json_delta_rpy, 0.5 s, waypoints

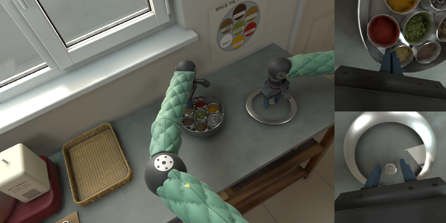R 812 -161 848, 0 0 -100, 0 100 0, 48. L 996 160 861, -7 8 -99, -70 71 11, 3. Camera 304 422 1744, 63 -13 -77, -42 -89 -19

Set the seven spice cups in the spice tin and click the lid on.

{"right": {"position": {"x": 0.4, "y": 0.0, "z": -0.5}, "rotation": {"roll": 0.1, "pitch": 0.1, "yaw": 0.0}, "grip": 0.00}, "left": {"position": {"x": 0.3, "y": -0.5, "z": -0.6}, "rotation": {"roll": 0.1, "pitch": -0.1, "yaw": 0.0}, "grip": 0.19}}
